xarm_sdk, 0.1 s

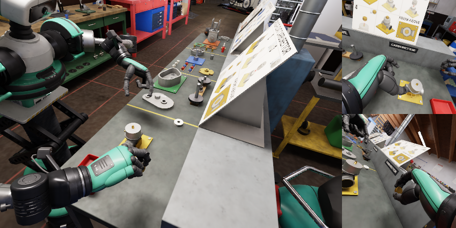R 647 -295 133, 40 49 -78, 49 60 63, 16, tips 15 30 124, 23 59 125, 6 64 126, -10 43 56, -22 42 51. L 549 -36 180, 25 -69 -68, -94 -33 -1, 44, tips 15 -6 125, 15 -87 125, 6 -44 74, -10 -40 66, -21 -39 60. Camera 762 -558 537, -13 77 -62, 97 24 9
right.set_servo_cartesian([646.6, -294.6, 133.2, 141.0, -0.2, 140.6])
right.set_gripper_position(143)
right.move_thumb(15.2, 30.4, 124.4)
right.move_index(23.0, 58.7, 124.9)
right.move_middle(5.6, 64.4, 125.6)
right.move_ring(-9.9, 42.7, 55.7)
right.move_little(-21.7, 41.7, 51.1)
left.set_servo_cartesian([548.9, -35.7, 179.9, -179.4, -47.3, -71.0])
left.set_gripper_position(391)
left.move_thumb(15.2, -6.0, 124.7)
left.move_index(14.8, -86.8, 125.4)
left.move_middle(6.1, -43.5, 74.2)
left.move_ring(-9.9, -40.0, 66.5)
left.move_little(-21.0, -38.8, 59.6)

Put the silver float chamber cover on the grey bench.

right.set_servo_cartesian([646.9, -295.6, 131.1, 140.6, -0.2, 140.4])
right.set_gripper_position(9)
right.move_thumb(15.3, 40.2, 121.8)
right.move_index(22.6, 57.3, 124.5)
right.move_middle(6.4, 57.8, 123.1)
right.move_ring(-10.2, 42.2, 55.8)
right.move_little(-21.1, 41.2, 51.8)
left.set_servo_cartesian([552.0, -73.1, 151.7, -179.4, -45.2, -78.2])
left.set_gripper_position(387)
left.move_thumb(14.3, -6.5, 124.1)
left.move_index(14.7, -87.0, 125.4)
left.move_middle(6.1, -43.2, 74.2)
left.move_ring(-10.0, -40.0, 66.7)
left.move_little(-21.5, -38.5, 59.7)
